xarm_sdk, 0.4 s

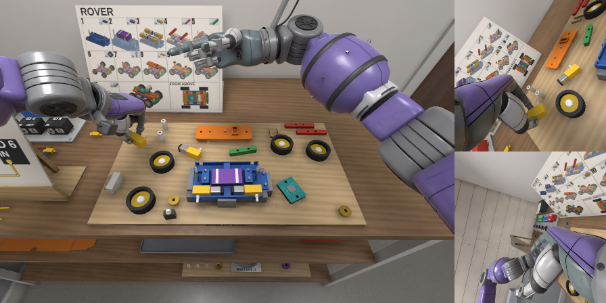R 543 64 1093, -72 67 20, 59 73 -35, 52, tips 15 1 124, 15 92 125, 7 44 75, -10 41 66. L 534 226 892, 5 20 -98, -91 42 4, 5, tips 15 -32 124, 16 -59 125, 6 -44 66, -10 -41 57. Base. Head 0 50. Camera 179 0 1255, 64 0 -77, 0 -100 0
right.set_servo_cartesian([542.6, 63.5, 1092.7, -60.6, -66.2, 19.7])
right.set_gripper_position(458)
right.move_thumb(14.9, 1.2, 124.2)
right.move_index(14.6, 92.4, 125.1)
right.move_middle(6.6, 43.5, 74.6)
right.move_ring(-9.9, 40.5, 65.9)
left.set_servo_cartesian([534.1, 225.5, 891.9, 177.7, 11.8, -115.5])
left.set_gripper_position(43)
left.move_thumb(14.6, -31.6, 123.7)
left.move_index(16.3, -59.2, 125.4)
left.move_middle(6.2, -43.9, 65.7)
left.move_ring(-9.8, -41.3, 57.4)
base.move(0.0, 0.0, 0.0)
head.move(0.1, 50.1)

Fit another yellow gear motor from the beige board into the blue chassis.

right.set_servo_cartesian([542.6, 63.4, 1092.9, -60.7, -66.2, 19.7])
right.set_gripper_position(454)
right.move_thumb(14.9, 1.3, 124.2)
right.move_index(14.7, 91.8, 125.0)
right.move_middle(6.6, 43.9, 74.1)
right.move_ring(-9.9, 40.6, 65.4)
left.set_servo_cartesian([529.3, 214.2, 919.6, 175.6, 19.8, -131.8])
left.set_gripper_position(0)
left.move_thumb(17.7, -57.7, 113.4)
left.move_index(20.5, -33.0, 113.6)
left.move_middle(6.2, -44.0, 63.1)
left.move_ring(-9.8, -41.7, 56.6)
base.move(0.0, -0.1, 0.0)
head.move(0.1, 50.0)
